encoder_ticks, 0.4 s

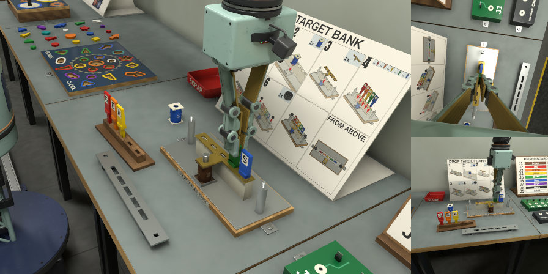R joints 60 44 90 0 46 -151, 455 -739 113, 0 0 -100, -100 -2 0, 6. Torso joints 143. Base. Camera 81 -1218 506, 45 71 -54, 86 -51 6
2732,2549,3075,2052,2566,326,6,143,0,0,2048

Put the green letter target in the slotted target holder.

2733,2545,3074,2051,2571,326,0,143,0,0,2048
